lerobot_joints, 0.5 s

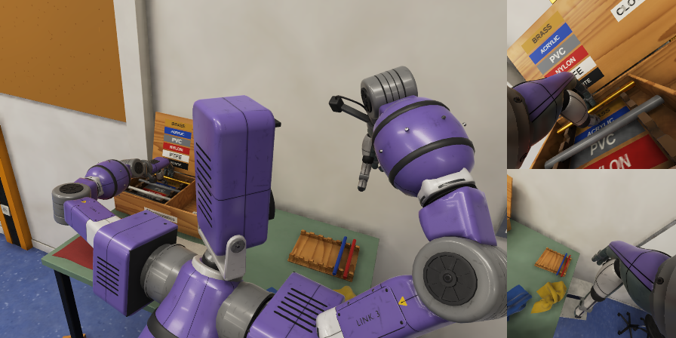R joints 34 140 53 94 -52 91 -139, 375 -189 458, 0 0 -100, 100 0 0, 96, tips 15 -12 123, 21 106 124, 4 106 125, -13 107 122. L joints 113 89 -87 75 108 -18 -19, 576 610 84, 48 8 -88, -87 -11 -48, 22, tips 14 -28 125, 21 -63 125, 4 -66 126, -12 -63 122. Torso joints 328. Base. Camera -312 -315 787, 76 46 -46, 54 -84 6
{"right_j1.pos": 33.6, "right_j2.pos": 140.0, "right_j3.pos": 52.9, "right_j4.pos": 94.1, "right_j5.pos": -51.7, "right_j6.pos": 90.6, "right_j7.pos": -139.1, "right_grip.pos": 100, "right_thumb_x.pos": 14.9, "right_thumb_y.pos": -12.0, "right_thumb_z.pos": 123.1, "right_index_x.pos": 21.1, "right_index_y.pos": 105.6, "right_index_z.pos": 124.2, "right_middle_x.pos": 3.9, "right_middle_y.pos": 106.3, "right_middle_z.pos": 125.3, "right_ring_x.pos": -12.6, "right_ring_y.pos": 106.7, "right_ring_z.pos": 121.6, "left_j1.pos": 113.1, "left_j2.pos": 88.6, "left_j3.pos": -86.9, "left_j4.pos": 75.1, "left_j5.pos": 108.1, "left_j6.pos": -18.3, "left_j7.pos": -19.0, "left_grip.pos": 23, "left_thumb_x.pos": 14.3, "left_thumb_y.pos": -27.8, "left_thumb_z.pos": 125.4, "left_index_x.pos": 20.7, "left_index_y.pos": -63.0, "left_index_z.pos": 125.5, "left_middle_x.pos": 3.9, "left_middle_y.pos": -66.0, "left_middle_z.pos": 126.4, "left_ring_x.pos": -12.4, "left_ring_y.pos": -62.8, "left_ring_z.pos": 121.6, "t1.pos": 328.4, "forward.pos": 0.0, "left.pos": 0.0, "turn_left.pos": 0.0}

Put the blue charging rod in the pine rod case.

{"right_j1.pos": 33.6, "right_j2.pos": 140.0, "right_j3.pos": 52.9, "right_j4.pos": 94.1, "right_j5.pos": -51.7, "right_j6.pos": 90.6, "right_j7.pos": -139.1, "right_grip.pos": 100, "right_thumb_x.pos": 14.9, "right_thumb_y.pos": -12.0, "right_thumb_z.pos": 123.1, "right_index_x.pos": 21.1, "right_index_y.pos": 105.6, "right_index_z.pos": 124.3, "right_middle_x.pos": 3.9, "right_middle_y.pos": 106.3, "right_middle_z.pos": 125.3, "right_ring_x.pos": -12.6, "right_ring_y.pos": 106.7, "right_ring_z.pos": 121.6, "left_j1.pos": 114.3, "left_j2.pos": 90.0, "left_j3.pos": -85.1, "left_j4.pos": 76.8, "left_j5.pos": 104.5, "left_j6.pos": -21.2, "left_j7.pos": -15.8, "left_grip.pos": 19, "left_thumb_x.pos": 15.2, "left_thumb_y.pos": -30.3, "left_thumb_z.pos": 124.5, "left_index_x.pos": 21.0, "left_index_y.pos": -62.0, "left_index_z.pos": 125.5, "left_middle_x.pos": 3.9, "left_middle_y.pos": -62.9, "left_middle_z.pos": 125.2, "left_ring_x.pos": -12.3, "left_ring_y.pos": -62.2, "left_ring_z.pos": 121.7, "t1.pos": 328.4, "forward.pos": 0.0, "left.pos": 0.1, "turn_left.pos": 0.0}
